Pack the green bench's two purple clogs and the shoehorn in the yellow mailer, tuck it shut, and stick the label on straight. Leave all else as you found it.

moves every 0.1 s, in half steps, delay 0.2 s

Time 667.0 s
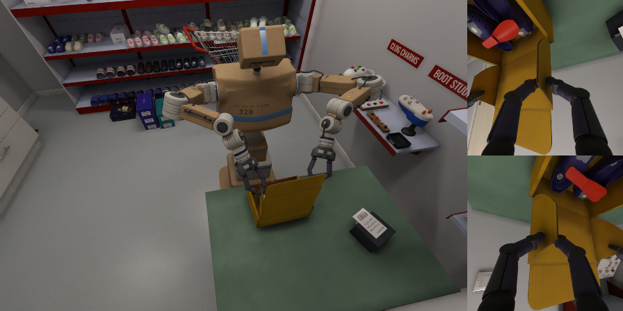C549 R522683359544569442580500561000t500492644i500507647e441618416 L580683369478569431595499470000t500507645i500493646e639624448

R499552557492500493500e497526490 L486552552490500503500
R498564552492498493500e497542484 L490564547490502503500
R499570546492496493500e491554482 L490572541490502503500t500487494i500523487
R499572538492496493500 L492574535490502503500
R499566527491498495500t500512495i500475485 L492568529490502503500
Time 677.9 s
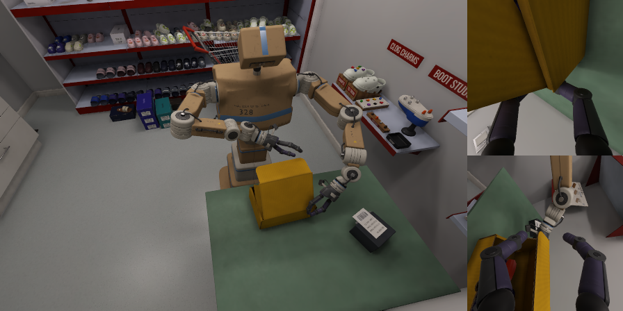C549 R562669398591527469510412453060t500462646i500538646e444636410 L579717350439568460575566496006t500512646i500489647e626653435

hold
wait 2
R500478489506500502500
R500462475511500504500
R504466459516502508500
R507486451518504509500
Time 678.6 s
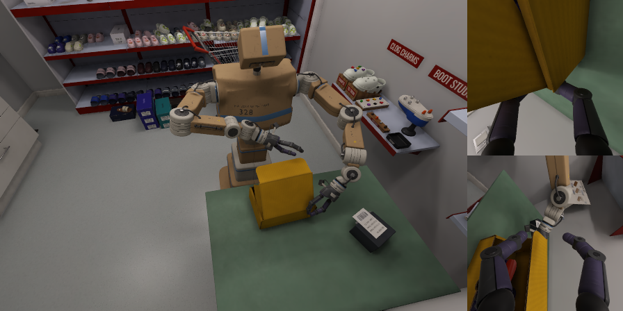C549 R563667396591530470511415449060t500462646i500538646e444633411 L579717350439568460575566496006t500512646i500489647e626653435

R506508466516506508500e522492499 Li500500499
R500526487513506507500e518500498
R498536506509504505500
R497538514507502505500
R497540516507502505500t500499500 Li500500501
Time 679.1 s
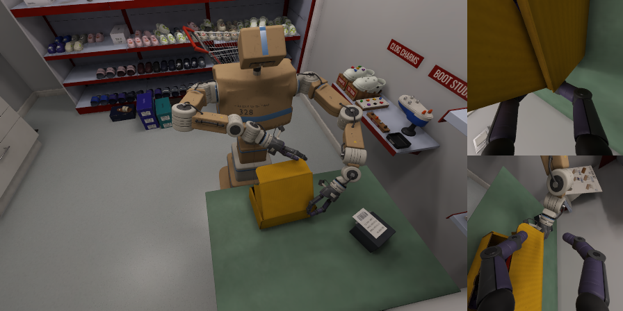C549 R564668388587540472515424437059t500462646i500538646e447628412 L579717350439568460575566496006t500512646i500489646e626653435

R495542513507504505500
R496542511507504505500
R497542508509504505500t500498500e512514496
R499542504511502506500
R500540500513504507500t500498500
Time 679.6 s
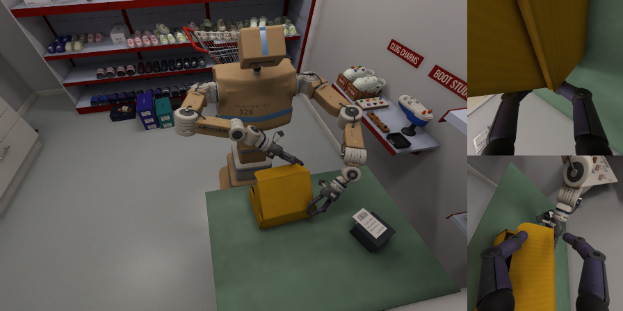C549 R563680391585546472516429432059t500462646i500538646e449632410 L579717350439568460575566496006t500512646i500489647e626653435

R501540492518504510500
R503536484519504511500
R504532476523504512500
R505526474529504514500
R505520474533504514500
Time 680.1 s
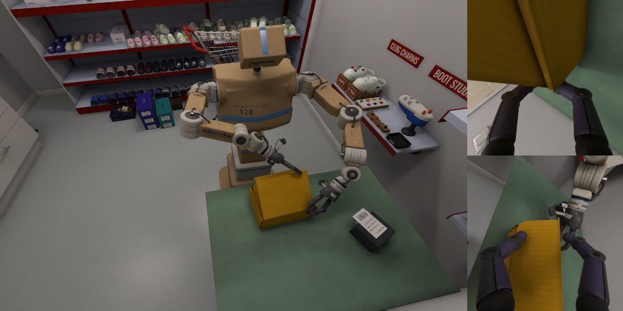C549 R564691389580556478519441421061t500460646i500538646e453635409 L579717350439568460575566496006t500512646i500489647e626653435

R504518476534504512500
R503516480528502510500t500501500
R501514485520502509500i500498500
R499522497505502504500t500506500i500493500
R497530508492500499500t500508499i500491499
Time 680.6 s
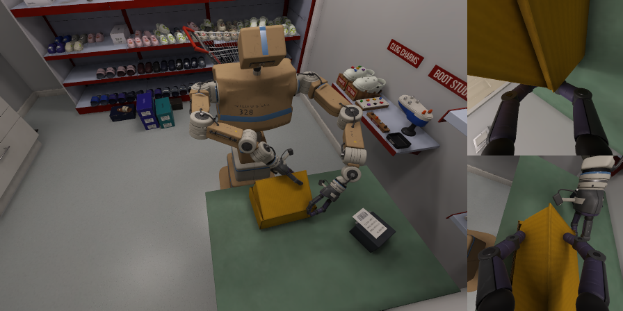C549 R565696383572569494522469408064t500458646i500539646e463637409 L579717350439568460575566496006t500512646i500489647e626653435

R495534515484500497500t500509499
R494530517486500497500
R494524517501500503500
R495516515515500505500t500506500
R495518515523502508500
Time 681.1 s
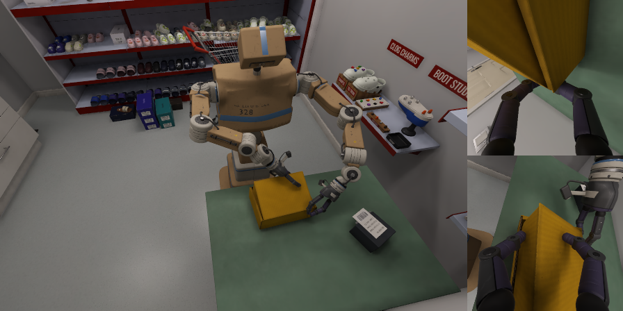C549 R565704385573568490522463410061t500460646i500537646e462641409 L579717350439568460575566496006t500512646i500489647e626653435

R495524515526502509500t500503500e525522500
R495524513521500505500t500501500i500494500e518528502
R496524511512498502500t500501500i500494500e513530500 L499496504
R496524511i500498500
R497522509502500501500i500495500
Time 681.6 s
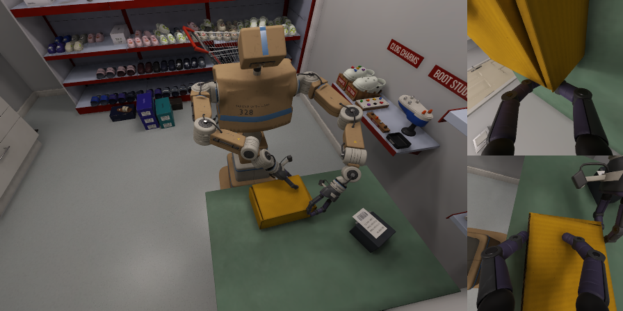C549 R564709387569573502522481404056t500464646i500537646e465645409 L579717350439568460575566496006t500512646i500489647e626653435

R497516508t500499500i500495500
Ri500498500
hold
Rt500498500i500501500
R499498504 L499494504
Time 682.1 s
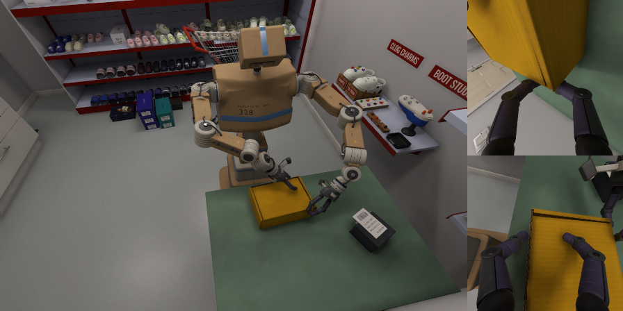C549 R564713388569573503522482404058t500463646i500538646e465648409 L579717350439568460575566496006t500512646i500489647e626653435

R494484504 L506478502
R490464503t500506500i500494500 L515460501501498498500t500506500i500494500
R482446496502500501500t500512500i500488500 L517450500503488499500t500507500i500493500
R469436485504500501500t500512500i500488500 L518446498504476499500
R447436464508500501500t500512500i500488500 L521452495506462502500
R428442447514500503500t500505500i500489500 L525458494505450504500e534484518
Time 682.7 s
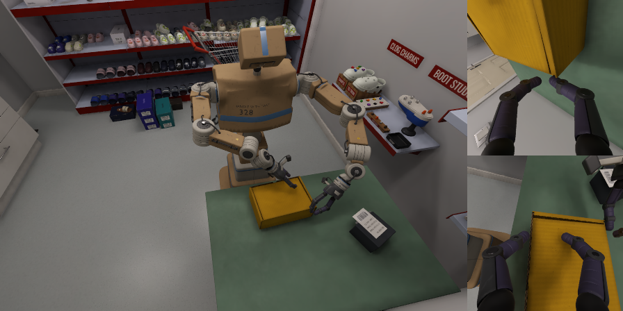C549 R562707388568573503523483404049t500468646i500534646e464645409 L582710349440569458576565499015t500516646i500485647e628649436

R416452438518500504500t500505500i500495500 L531466496502442507500e539492527
R411460435518502504500t500504500i500495500 L534470499497438508500
R413470440512502502500t500505499i500493498 L537480509494438511500
R421476449508498503500t500501500i500498500 L537486515492438512500
R436482460t500505499i500493498 L541498527488436511500
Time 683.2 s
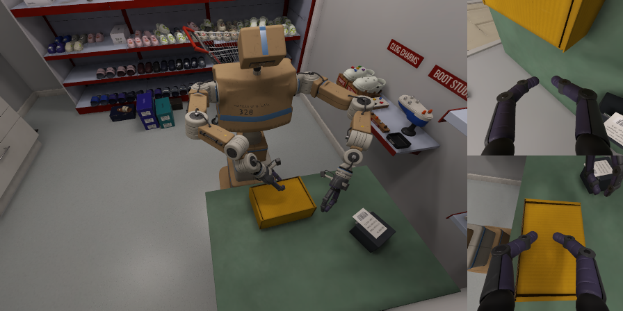C549 R544694374566574512522496403024t500480646i500520646e459635409 L591701347461568438565568533020t500519646i500482647e639646443

R456484474502498501500t500499501i500502501e522492504 L542512536486438510500e521524518
R478494490i500502501 L546526539486438510500e511530512
R489496500 L550536539488436511500e499534502
Rt500499500 L552542533487438512500e487540495
L555544526485438514500e482546491
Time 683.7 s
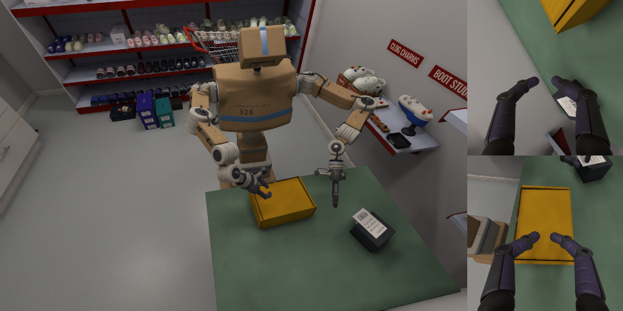C549 R530689364566574516523500403018t500482646i500517646e461632410 L603702354496558419532578554020t500519646i500482647e646652449

L555544519483440513500e476552489
L553540512480444514500e476546489
L547534506479454512500
L544530503480462508500
L533520497483472505500
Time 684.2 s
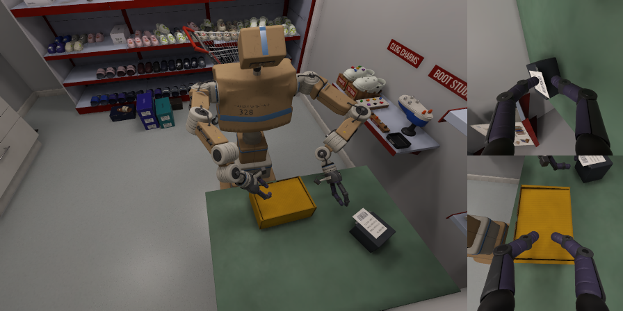C549 R530689364565574516523500403020t500481646i500518647e461632410 L618713359533548419492587549020t500519646i500482647e643663449

L526510492489482502500
L513504494493492502500
hold
L499496502500500500500
hold
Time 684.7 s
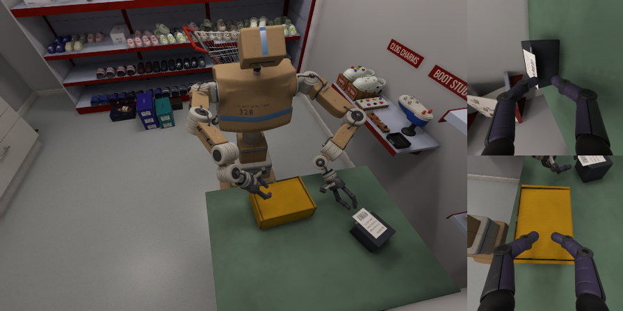C549 R530689364565574516523500403020t500481646i500518647e461632410 L627719358549540423478591534020t500519646i500482647e640666447

L499496502
hold
hold
L498496499
R497498508
hold
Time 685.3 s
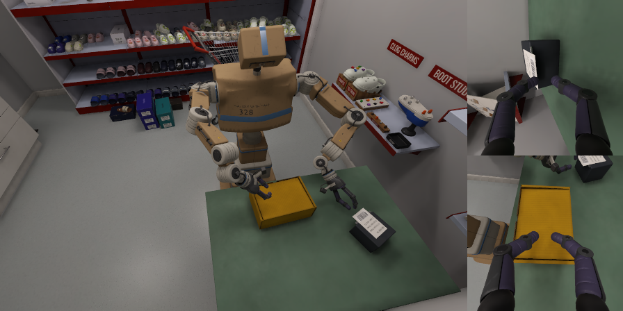C549 R530689364565574516523500403020t500481646i500518647e461632410 L627719358549541423478591534020t500519646i500482647e640666447

hold
hold
L503492491
L509486480
L512486477500502500500
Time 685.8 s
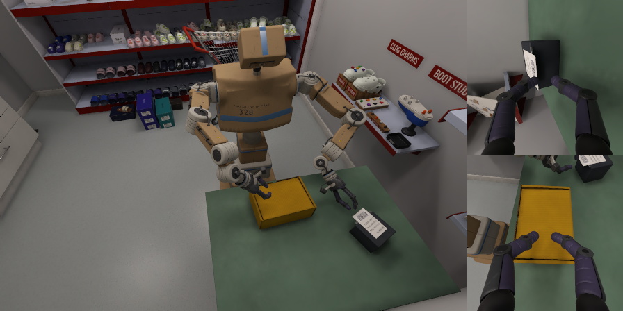C549 R530690364565574515523500403020t500481646i500518647e461632410 L627719358549541423478591534020t500519646i500482647e640666447

L511490481t500495500i500506500
L510494484
L507496486t500495500i500506500
R496498505 L505496491t500495500i500506500
L504496495t500495500i500506500
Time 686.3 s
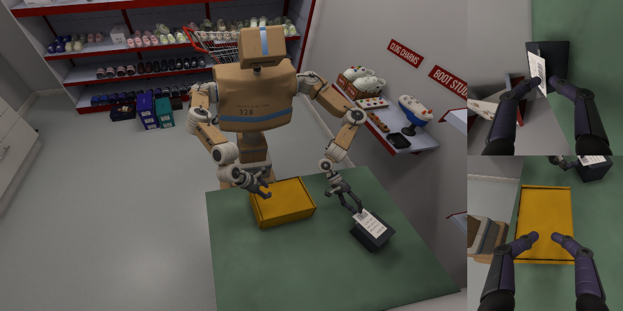C549 R530690364565574515523500403020t500481646i500518647e461632410 L630717352549541423478591534011t500514646i500486647e639664445

Lt500495500i500506500
Lt500495500i500505500
Lt500498499i500504498
Lt500495497i500509495
Lt500492496i500513493
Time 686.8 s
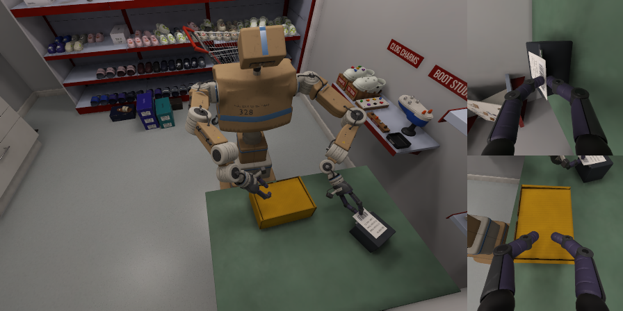C549 R530690364565574515523500403020t500481646i500518647e461632410 L631717350549541423478591534000t500508647i500492648e639664445

Lt500492496i500513494
R498498506 L497494503t500492496
L495480507
L492464510e506494502
L487448519e507492505
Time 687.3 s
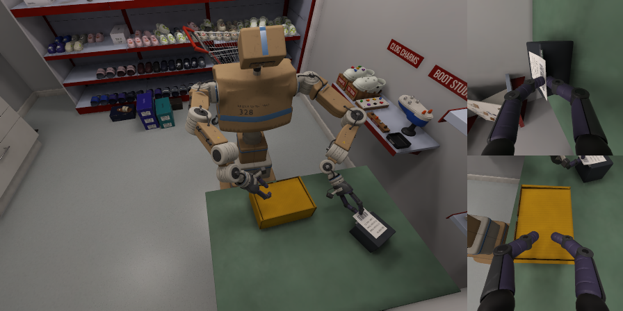C549 R530690364565574516523500403020t500481646i500518647e461632410 L631717350549540423478591534000t500507645i500493646e638664445

L484438522e509498505
L483436519504508501500e511498510
L476436515505518504500
L465436515506532506500
L451440519508544507500
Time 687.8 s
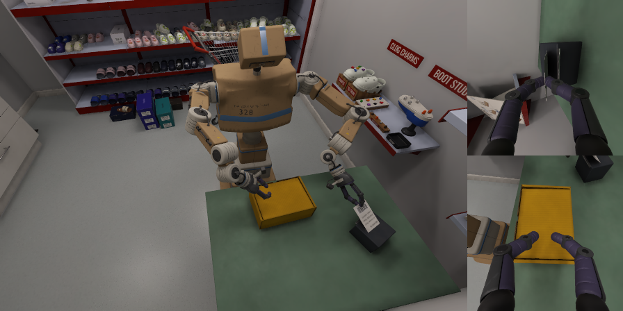C549 R530690364565574516523500403020t500481646i500518647e461632410 L628703354545542421479591537000t500506645i500494646e642663447

L441444524507556509500
L432448525503564510500
L426450525497568508500
L419456525492570506500
L413464524489572507500
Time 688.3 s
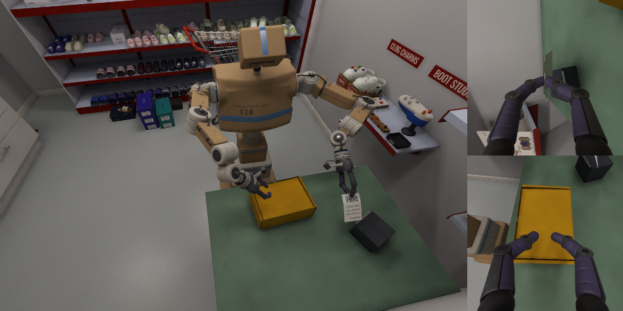C549 R530690364565574516523500403020t500481646i500518647e461632410 L613690359504548412492588547000t500506645i500494646e652656457

L413474524489570507500e510504519
L409486523489570507500e501504503
L405500522490572505500
L407516518492570504500
L409530517492568504500
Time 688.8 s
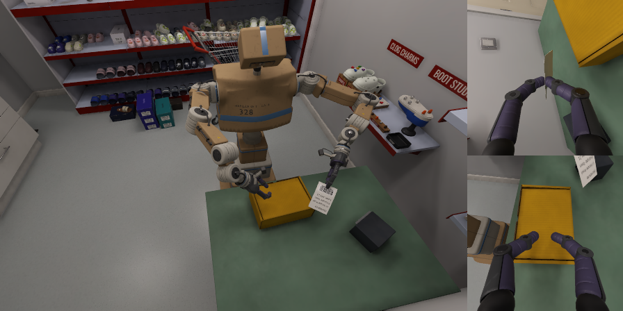C549 R530690364565574516523500403020t500481646i500518647e461632410 L589684365449540424515591537000t500506645i500494646e657656465

L412536516490566505500
L421538514489560507500
L431536514488552509500
L443528512488540511500
L461518509490528509500
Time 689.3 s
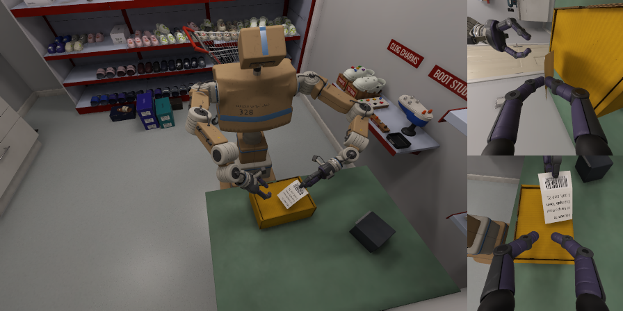C549 R530690364565574515523500403020t500481646i500518647e461632410 L566692369413532462528595517000t500506645i500494646e648661453

L476512508494518506500
L487504506497508503500
hold
hold
hold
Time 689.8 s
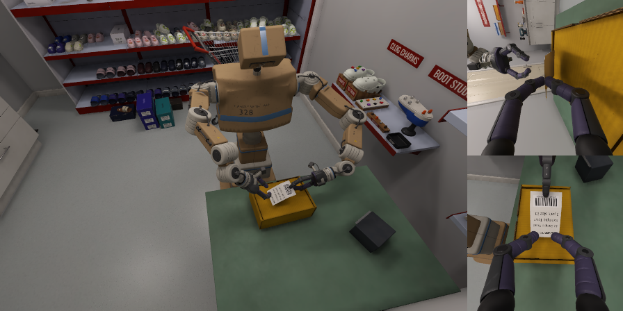C549 R530690364565574515523500403020t500481646i500518647e461632410 L559697371406524478524597505000t500506645i500494646e638664445

R506514506 L502508501501500498500
R516532510 L504520501501502496500
R520544509 L504524501503500491500
R520546509 L503522503504500482500
R518546509 L501518504504500476500
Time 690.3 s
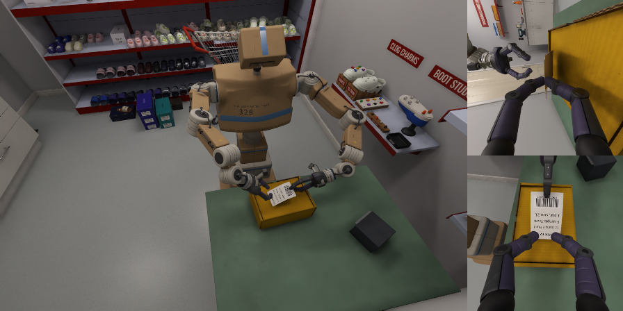C549 R532694365565574516523500403020t500481646i500518647e462634410 L559700371406526478526596506000t500506645i500494646e637665444

R516544510 L501514504506500470500
R512540508 L501512504508500465500
R508536507 L499510504509500463500
R502530505 L499506504510500461500
R500526506 L499502502508500460500
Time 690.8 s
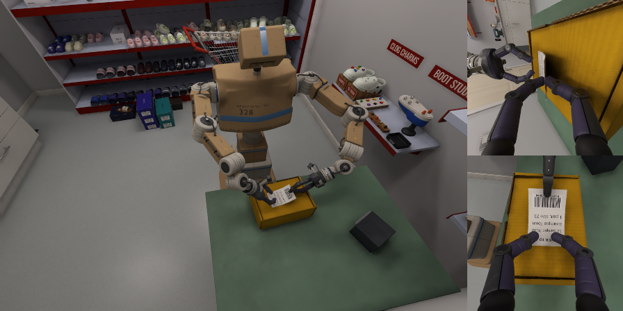C549 R537706366565574516523500403020t500481646i500518647e465642409 L561705371415550480548587511000t500506645i500494646e636657441

R498518506 L499500502508500460500
R498514506 L497498503510500461500t500495498i500509496
R495514507 L497498503510500461500t500498500i500503499e431442474
R495514507i500502501 L497498503509500463500t500501500i500499500
L497496501508500465500t500503499i500497500
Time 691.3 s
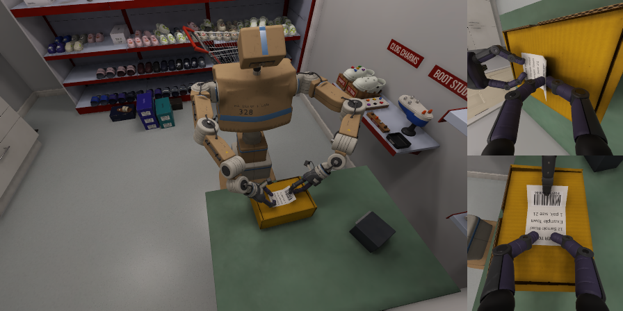C549 R538711366566573515523499403019t500481646i500517646e467646409 L561707371438577486575564517000t500507645i500494646e626644435

Ri500502502 L497496501508500467500t500505499i500495500
L501496503506500470500t500507500i500492500
Rt500503499i500499500 L509496505505500474500t500507500i500494500
Rt500506498i500494498 L521496507503500484500t500507500
L534494512t500507500i500499500
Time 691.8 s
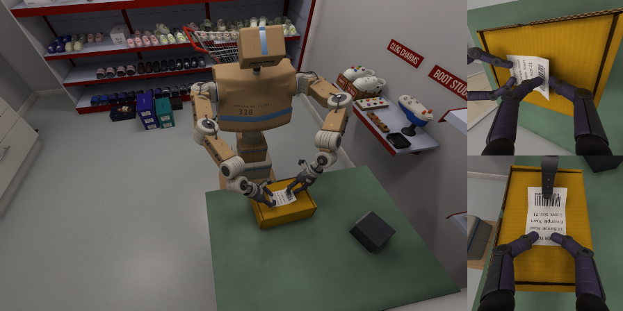C549 R538711366567573515524499403019t500481646i500517646e467646409 L561708371462592492590539521008t500512645i500487647e608633430

Ri500496499 L546494514t500506501
Ri500497500 L559494519t500506501
Rt500499501i500499501 L573492521t500500501
Ri500500501 L582496525500500500500t500497500
Rt500498501i500501501 L583500523t500496500
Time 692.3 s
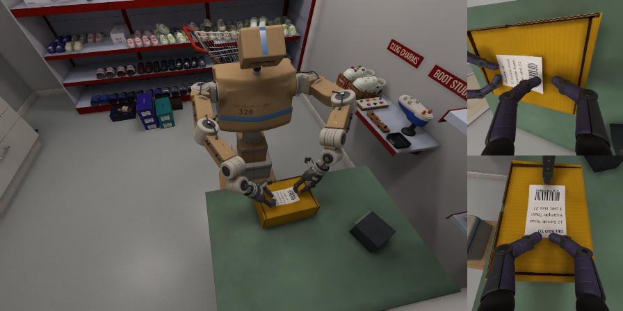C549 R538711366566573515523499403010t500487644i500513644e467646409 L571707374467594492592534521017t500519646i500486647e611631431

Rt500497501i500502501 L571508521
Ri500503502 L546524514
L521540507
R494508506t500496502 L497538501
R496506505i500504502 L489536500
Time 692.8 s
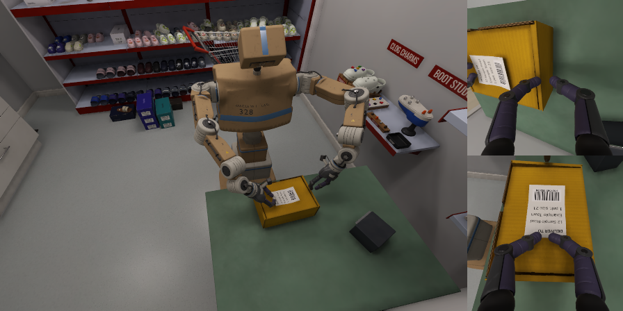C549 R538711366566573515523499403010t500486644i500513644e467646409 L589711378467594492592534521012t500515646i500486646e626632436

R504506506 L491536501i500499503
R517506506 L495534502i500497506
R535506510501500503500
R548506513 Li500494509
R556506515 Li500492510
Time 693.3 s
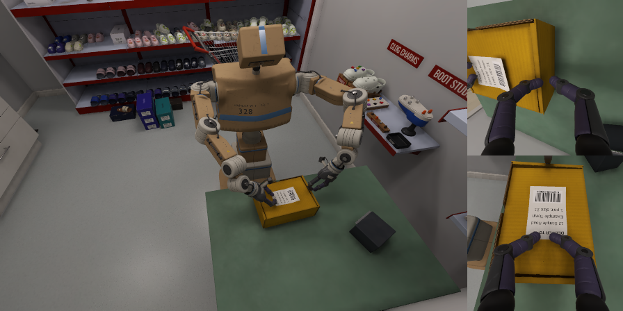C549 R539711367566574515523500403014t500484645i500514645e469646410 L587712377465593491591536520009t500515646i500490641e626634436

R558506516 Li500491511
R558506516 Li500490511
R554506515e542510515 Li500489510
R547506512 Li500488510
R537506509
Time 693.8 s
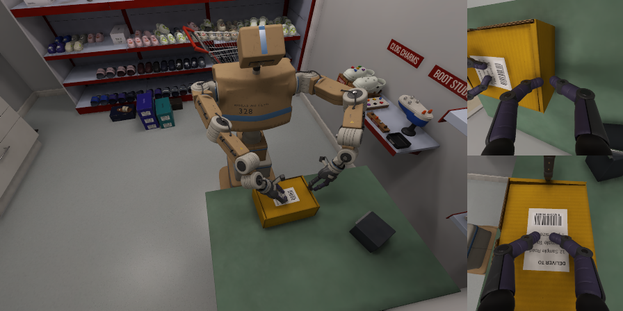C549 R553711370565574515523500403014t500484645i500514645e480648413 L587711378465593491591536520009t500515646i500490644e626634436

R524506504 Li500487509
hold
Li500486508
R504506501 Li500485508
L497538503i500484508
